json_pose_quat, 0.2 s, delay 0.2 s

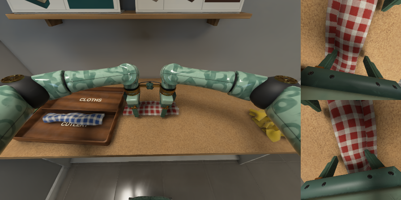R 536 -62 850, 0 9 -100, 100 0 0, 78. L 536 70 850, 0 -7 -100, -100 0 0, 76. Base. Head 0 46. Camera 194 0 1267, 70 0 -72, 0 -100 0
{"right": {"position": [0.536, -0.062, 0.850], "rotation": [0.032, -0.706, -0.707, -0.030], "gripper": 0.078}, "left": {"position": [0.536, 0.070, 0.850], "rotation": [0.025, 0.707, -0.707, 0.023], "gripper": 0.076}, "base": [0.000, 0.000, 0.000], "head": [0.001, 0.799]}

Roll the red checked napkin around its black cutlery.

{"right": {"position": [0.536, -0.063, 0.839], "rotation": [0.030, -0.707, -0.706, -0.032]}, "left": {"position": [0.536, 0.070, 0.839], "rotation": [0.025, 0.707, -0.707, 0.024]}}
